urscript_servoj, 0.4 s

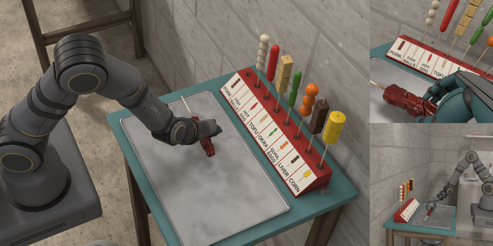R joints 24 29 15 127 -45 -22 49, 494 12 54, 11 37 -92, 99 -13 6, 25, tips 12 19 104, 20 55 106, 5 58 105. Torso joints 569. Base. Camera 96 -730 1099, 27 58 -77, 91 -42 0
servoj([0.4260, 0.5098, 0.2553, 2.2198, -0.7852, -0.3789, 0.8567])
rq_move(176)
set_thumb([0.012, 0.019, 0.104])
set_index([0.020, 0.055, 0.106])
set_middle([0.005, 0.058, 0.105])
set_torso([0.569])
set_base([0.000, 0.000, 0.0000])

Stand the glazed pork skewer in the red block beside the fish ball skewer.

servoj([0.0997, 0.3467, 0.2427, 1.9797, -0.8909, 0.1182, 0.7742])
rq_move(222)
set_thumb([0.014, 0.026, 0.103])
set_index([0.019, 0.051, 0.104])
set_middle([0.005, 0.056, 0.105])
set_base([0.000, 0.000, -0.0001])
